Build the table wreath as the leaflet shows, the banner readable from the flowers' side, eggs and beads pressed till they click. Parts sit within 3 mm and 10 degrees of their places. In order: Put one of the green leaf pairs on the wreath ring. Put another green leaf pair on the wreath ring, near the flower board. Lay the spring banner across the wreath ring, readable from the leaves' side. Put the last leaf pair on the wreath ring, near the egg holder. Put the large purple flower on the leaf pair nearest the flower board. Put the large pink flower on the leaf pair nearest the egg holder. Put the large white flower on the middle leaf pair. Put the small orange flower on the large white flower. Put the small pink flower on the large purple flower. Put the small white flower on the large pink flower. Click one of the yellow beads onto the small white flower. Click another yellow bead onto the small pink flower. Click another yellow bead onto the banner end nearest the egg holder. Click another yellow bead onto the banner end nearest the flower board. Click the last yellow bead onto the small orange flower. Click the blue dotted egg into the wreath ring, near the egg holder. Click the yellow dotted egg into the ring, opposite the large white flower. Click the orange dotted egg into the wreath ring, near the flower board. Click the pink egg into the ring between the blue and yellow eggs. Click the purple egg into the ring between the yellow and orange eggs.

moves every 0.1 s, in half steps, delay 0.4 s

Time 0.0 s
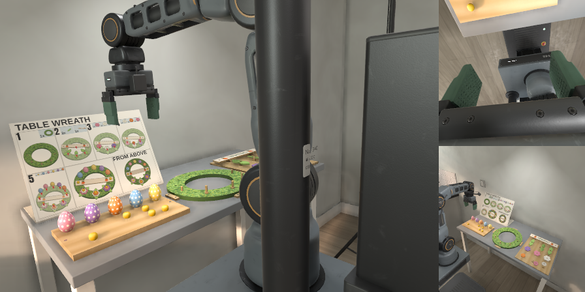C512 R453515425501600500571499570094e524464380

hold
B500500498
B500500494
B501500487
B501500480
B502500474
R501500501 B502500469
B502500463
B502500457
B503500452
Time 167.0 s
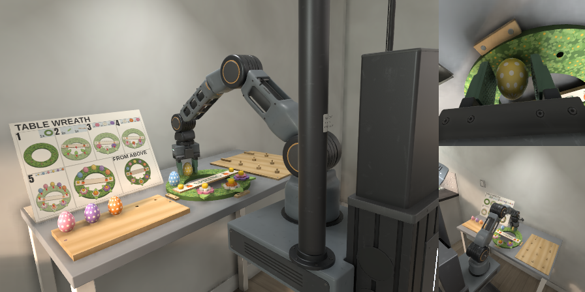C512 R468579529501600501592499540048e520488476

R489432476500498500500
R477442454
R465462432500496500500
R456482415500494500500
R452496408499494499500
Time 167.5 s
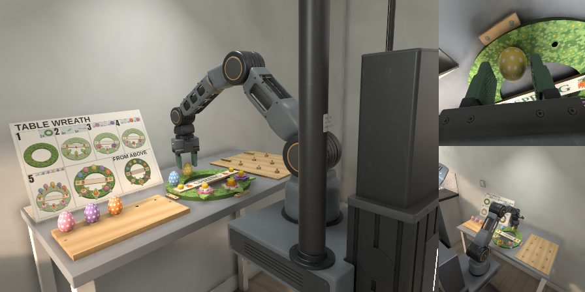C512 R468571528500600501592499540048e521486475

R452498405499494499500
R453500407500494500500
R453500407499494501500
R452500408499494501500
R453502407500492500500
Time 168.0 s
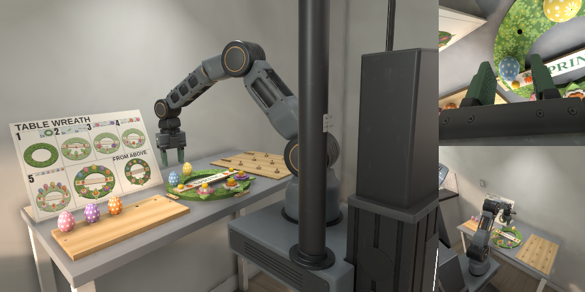C512 R457564507501600501590499544048e521481464

R453504407499492499500
R452504408497494500500
R450504407499494501500
R453504407500494500500
R453502407500494500500
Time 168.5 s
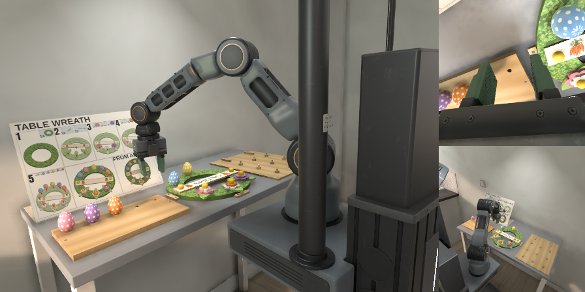C512 R444564481501600501587498550048e516480454

R455504411499494501500
R464504425499496501500
R473502444499496501500
R483500471
hold
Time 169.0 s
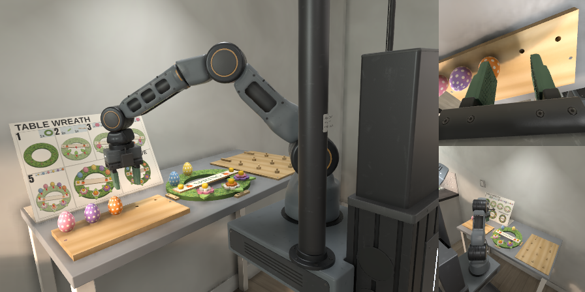C512 R431565456501600501584499555048e509484445

hold
hold
hold
R501516501
R503534500
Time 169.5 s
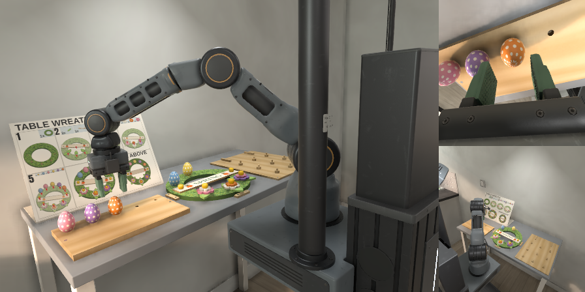C512 R426566446500600501582499557048e505487440

R500548500
R500552500
R500544500
R500530500
R500514500500500500500
hold
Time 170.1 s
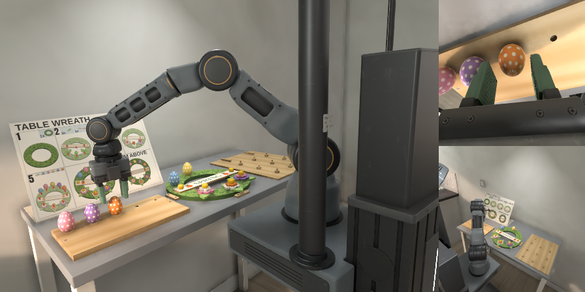C512 R426572446500600501582500557048e503489441

hold
R500500500500500500479
hold
hold
hold
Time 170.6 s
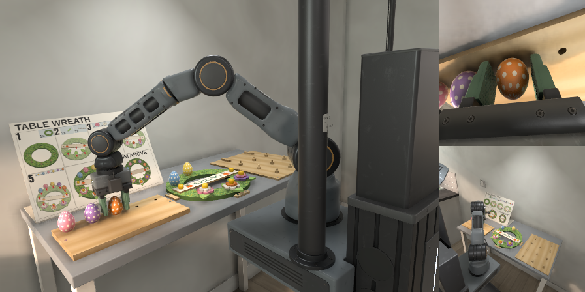C512 R426579446500600501582499557048e501491441

hold
hold
hold
hold
R500478500
R504456504
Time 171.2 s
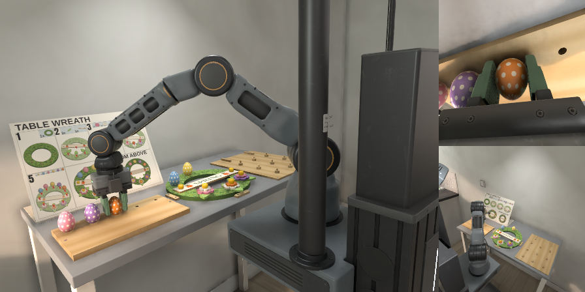C512 R426579446500600501582499557037e501491441

R524444528
R544446555
R556456572
R562468577
R563476581
R565482583501502499500
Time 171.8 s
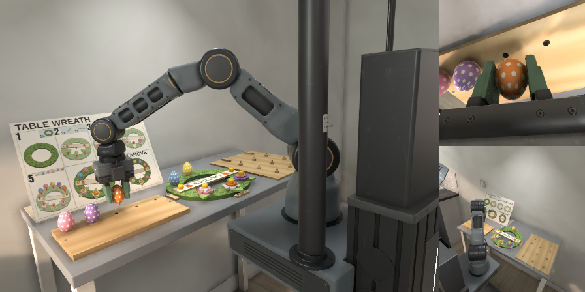C512 R429570450500600501582500557036e505487441

R565486583
R565488583
R566490584
R565492583
R565494583
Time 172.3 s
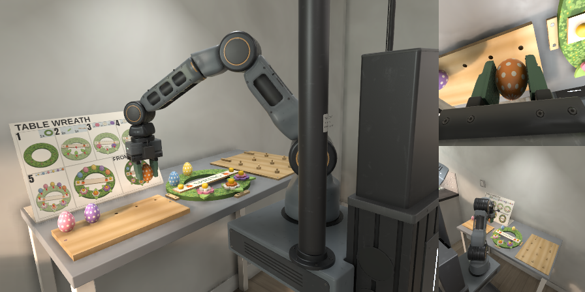C512 R446563471500600501583500556036e518478448

R566498581
R566502581
R565506583500502500500
R566508584
R565512583
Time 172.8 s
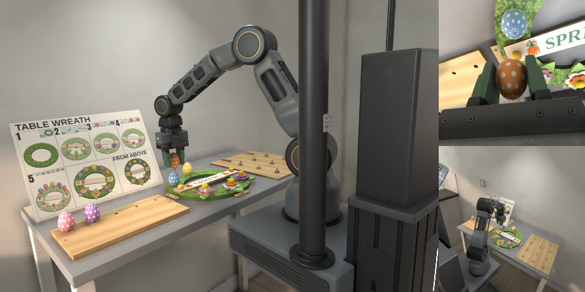C512 R464560494500600500583500556036e528473454

R563518581
R563524581
R563534579
R559542572501502499500
R544546555
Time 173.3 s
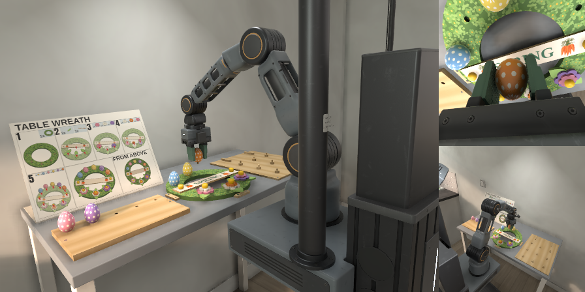C512 R482563516500600500583500555036e534473462

R528542537
R515526519
hold
R500500500
hold
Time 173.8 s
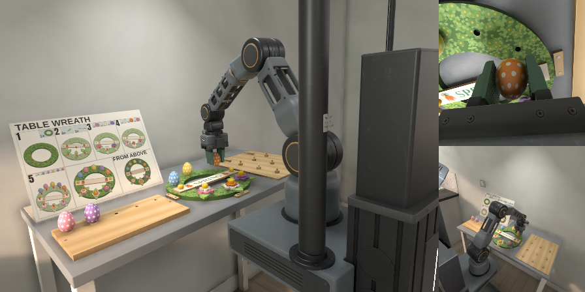C512 R496573534501600500584500555036e535478473

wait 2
R499506499
R497512497500500503500
R499520499
R500524500
R500528500
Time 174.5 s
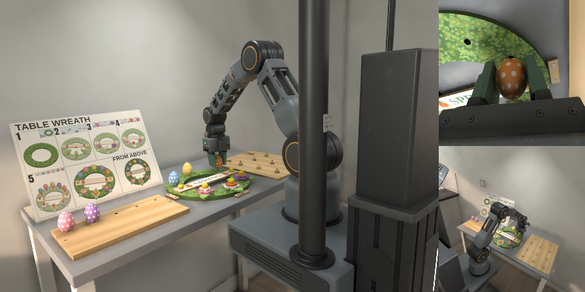C512 R497575535501600500584499555036e535479476

R500522500
R501522499
hold
hold
R500510497
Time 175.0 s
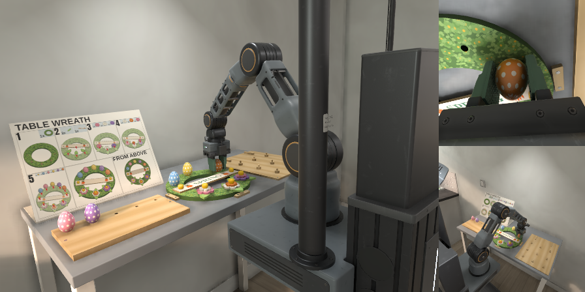C512 R497579535499600501584500555036e534481477

R500500497
R501498499
hold
hold
R500498500499500499512
R500500500
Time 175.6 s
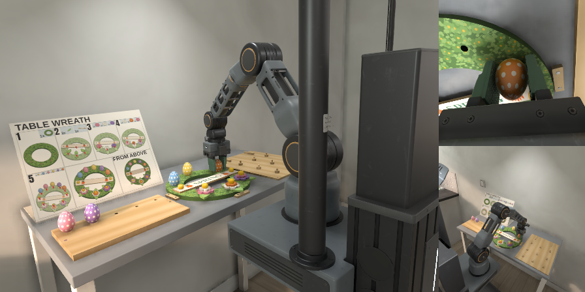C512 R497579535499600501584500555036e534480477

hold
hold
hold
R500470500
R497442497
R484432479500502500500
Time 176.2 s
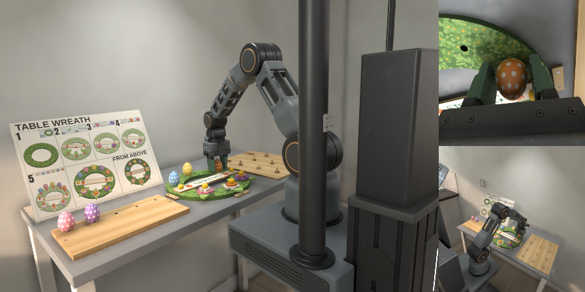C512 R497579535500600500584500555049e534481477

R466440457500506500500
R446460435500508500500
R434480421500510500500
R429494417499510499500
R428496416500512500500
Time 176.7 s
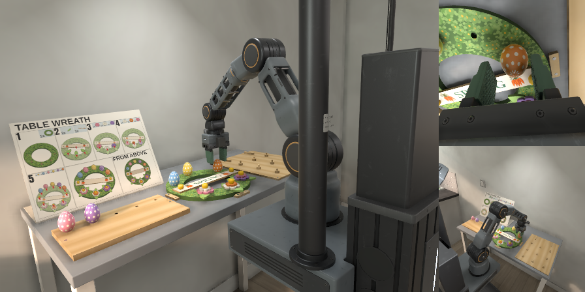C512 R496569534500600500584500554048e536477473

R428498416499512501500
R428500416499510501500
R428500416500510500500
R427500415500510500500
R428502416497510500500
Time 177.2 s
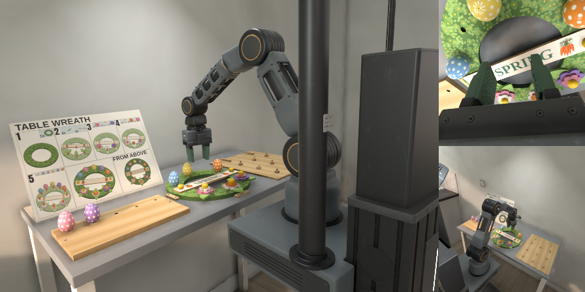C512 R479563513500600501589499546048e533474462

R428504416497510500500
R428502416499510501500
R429502415500510500500
R429502415500512500500
R428504416499512501500
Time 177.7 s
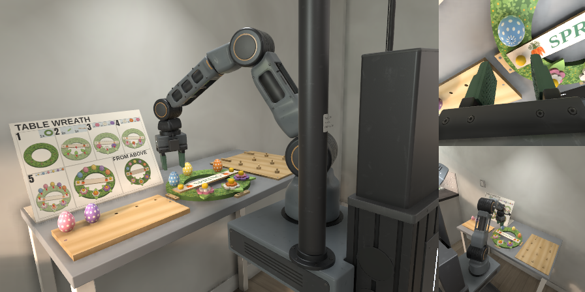C512 R459563490501600501593499537048e525475455

R429504417499510501500
R429504417499510501500
R428504416500510500500
R429504417500510500500
R429504415499510501500
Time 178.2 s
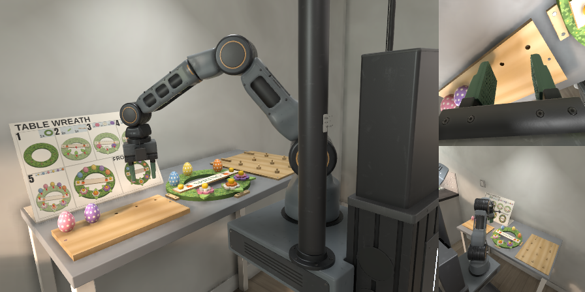C512 R440564468501600501596499527048e514480448

R429504415499510501500
R429504417500510500500
R431504422500510500500
R443504433499508501500
R456504448499506501500
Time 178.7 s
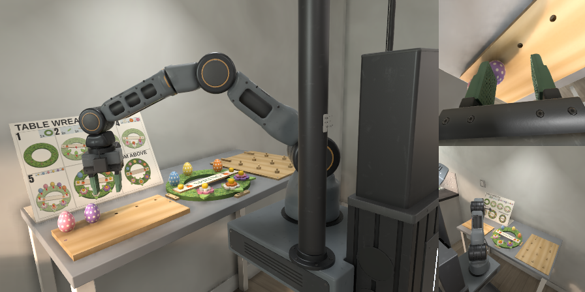C512 R420565445501600501598499517048e501491440

R476502472
hold
hold
R499498501
hold
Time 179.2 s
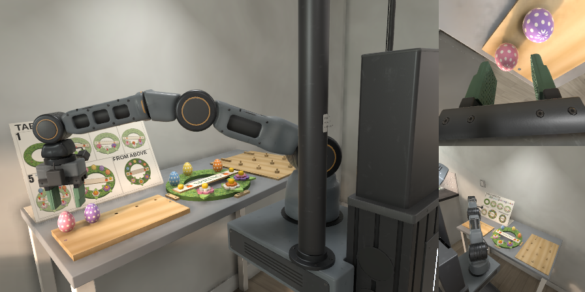C512 R404565425501600501600499509048e488513431

R499508501
R499524501
R497540500
R499548501
R500546500
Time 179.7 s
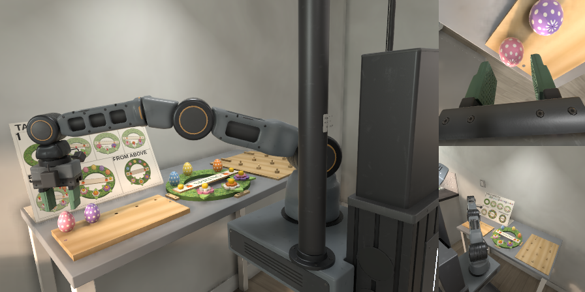C512 R403566424501600500600499509048e487515431

R500536500
R500522500
hold
R501502501
R501500501500500500479
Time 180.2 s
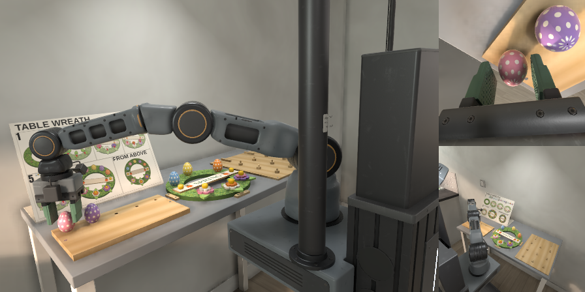C512 R402576424501600500600499509048e486518431

R500500500
hold
hold
hold
hold
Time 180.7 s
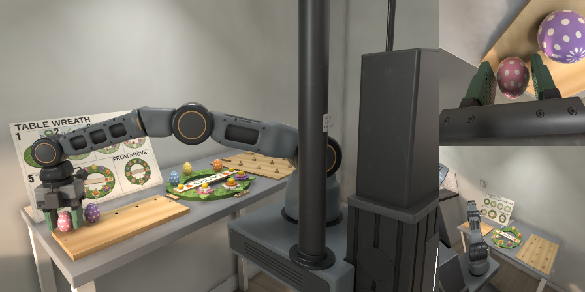C512 R402579424501600500600499509048e486518431

hold
hold
R500478500
R503454503
R510432518
R522422537
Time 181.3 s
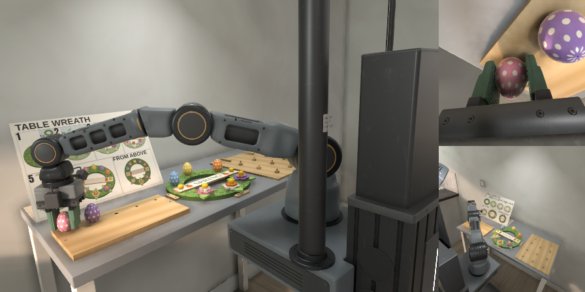C512 R402579424501600500600499509036e486518431

R536430558500502500500
R546444574
R554460583
R554468586
R555476587
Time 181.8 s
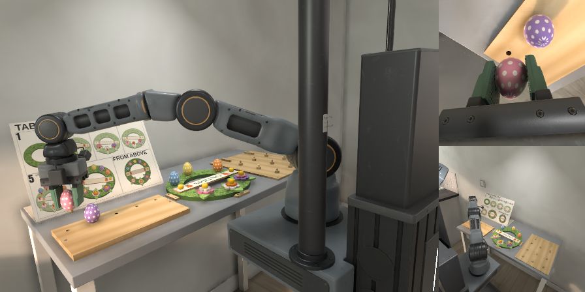C512 R405564430500600500600500509036e489510433

R557480589
R555486590
R555490590
R555496590501502499500
R558500590
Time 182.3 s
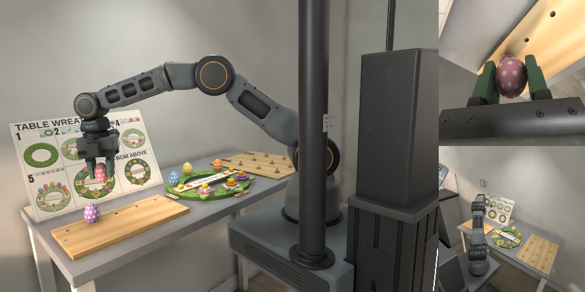C512 R420554453500600500600500508036e501491442

R557506589
R557510589
R555514590
R557520589
R554528586500502500500
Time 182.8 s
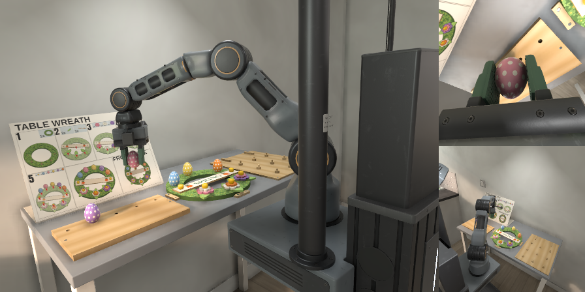C512 R436553477501600500600499507036e512482451

R552536582
R548546575
R540552565
R530552550
R521548533
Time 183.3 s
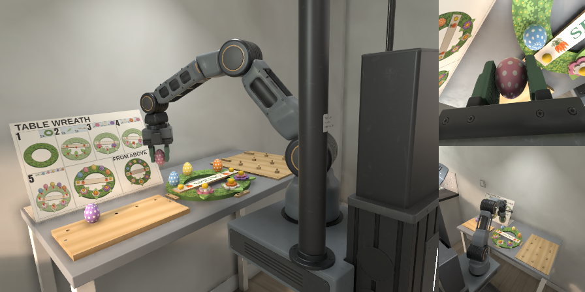C512 R451559501501600500600499507036e518480460

R512538517
R504526507
R501514501
hold
hold
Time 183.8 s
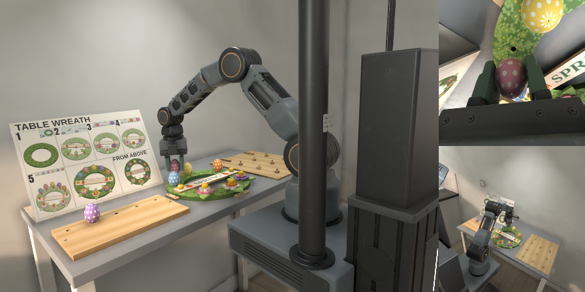C512 R459572515501600500600499507036e519484468

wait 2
R500502500
R499508501
R500518503
R501526501
R501526499
R500522500
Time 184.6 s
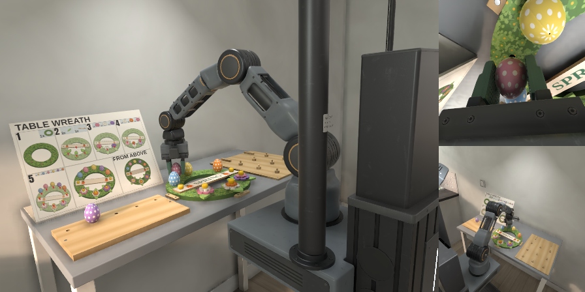C512 R460575515501600500600499507036e518485469

R500522500
R500522500
hold
hold
R499510499
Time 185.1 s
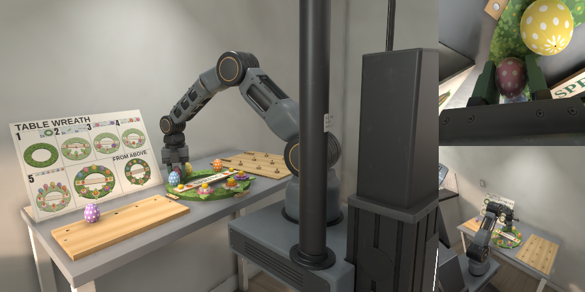C512 R460579515500600500600500507036e517486470

R499498499
R499496499
hold
hold
hold
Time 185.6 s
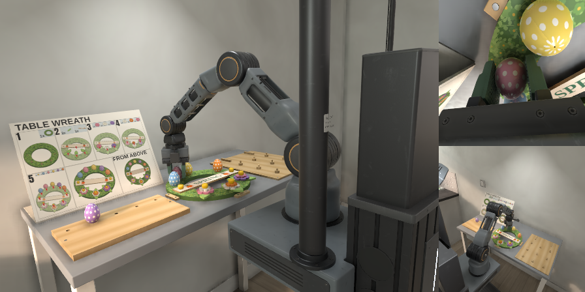C512 R460579515500600500600500506036e517486470

R500498500500500497512
hold
hold
hold
hold
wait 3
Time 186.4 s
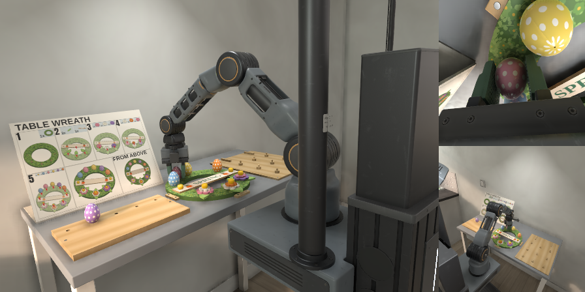C512 R459579515500600500600500507039e517486470

R501472501
R500444497500498500500
R491434480500490500500
R476444461500482500500
R464464442500474500500
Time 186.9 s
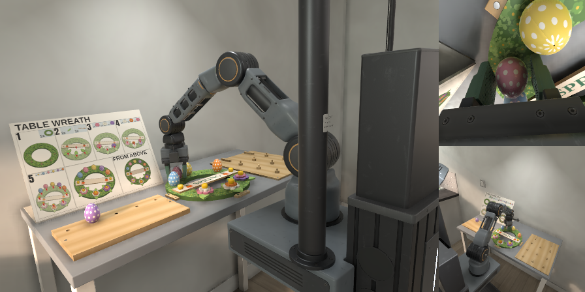C512 R460578515501600500600499507048e517487470

R458484428500468500500
R455494419500464500500
R454496418500464500500
R455498419500464500500
R455500419499464501500
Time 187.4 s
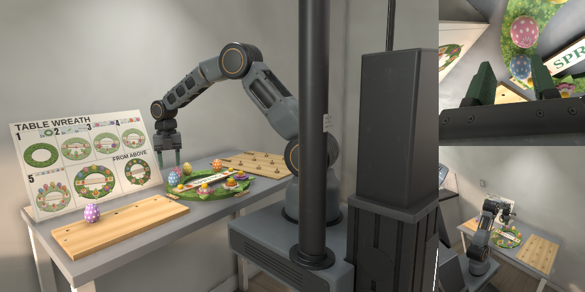C512 R454564505501600500598499522048e519482464

R454500421497466500500
R454500421500466500500
R454502421500464500500
R456502421499466501500
R455502419499466501500
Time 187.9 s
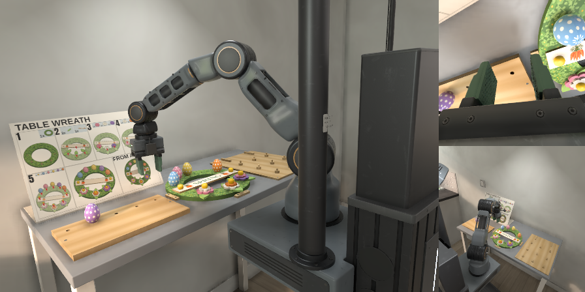C512 R442564484501600501585499553048e514482455

R455502419500464500500
R454502421500464500500
R454504421500466500500
R455504422499466501500
R457502424499466501500
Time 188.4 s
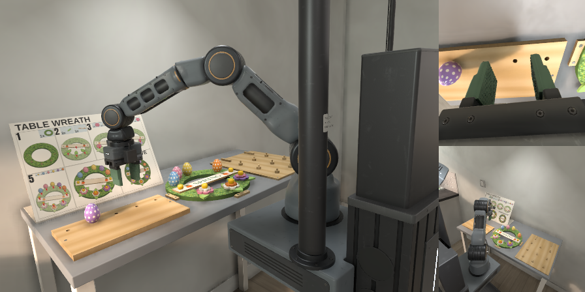C512 R429564462500600501563499578048e507485447

R464502433500470500500
R471502449500476500500
R485500472
R495500490
R500500500
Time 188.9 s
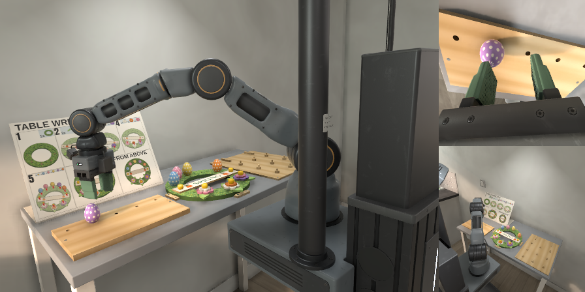C512 R417565441500600501534499594048e499493439

hold
R500502500
R501516501
R504534501
R504548501
R501552501
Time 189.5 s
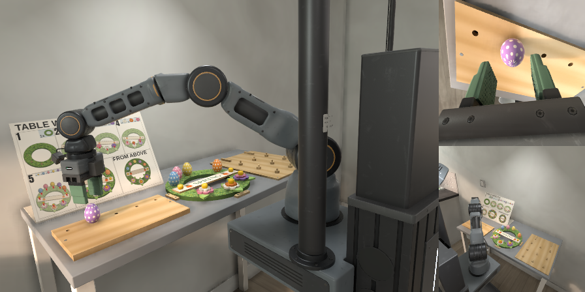C512 R414565435500600501527499596048e496497436

R501544501
R501532501
R500516500
hold
hold
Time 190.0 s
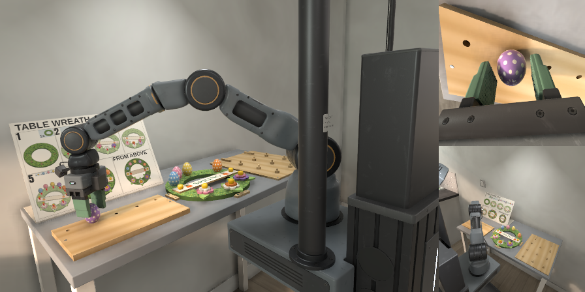C512 R414576436500600501527499596048e495499436

R500498500500498500479
hold
hold
hold
hold
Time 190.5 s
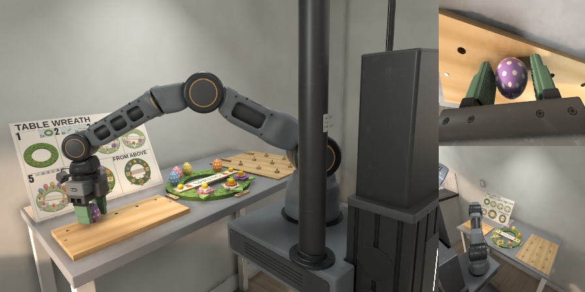C512 R414579436500600501527499596048e494500436

hold
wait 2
R501478501
R504458507
R521452533
R542460564500498500500
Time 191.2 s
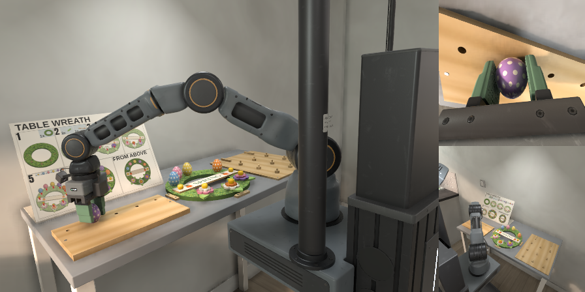C512 R414579436500600501526499596036e494500436

R552464579500496500500
R555468582500496500500
R555472582500496497500
R555474585500496497500
R557478586500496500500
